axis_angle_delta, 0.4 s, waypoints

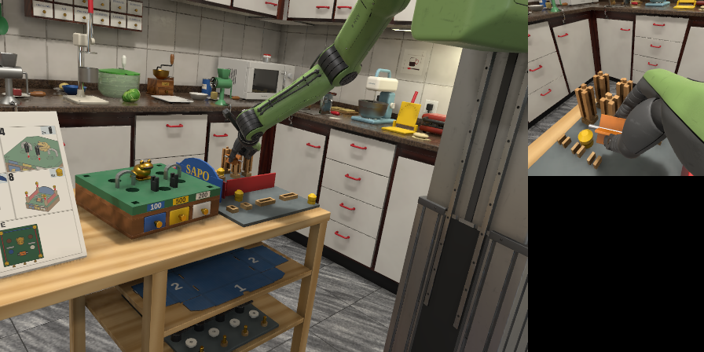R 166 -704 893, 27 -51 -82, -82 -56 8, 2, tips 15 34 124, 16 58 125, 6 44 63, -10 42 56. Base. Camera 646 516 1225, -42 -86 -28, -91 41 12

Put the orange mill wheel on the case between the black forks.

position: 3.0 -1.9 6.2; rotation: -0.29 0.03 0.96 13.5; gripper: 0.0; thumb: 0.1 1.0 -0.3; index: 0.1 -0.9 -0.3; middle: 0.0 0.1 -0.1; ring: -0.1 0.1 -0.1
base: 0.0 0.0 0.0
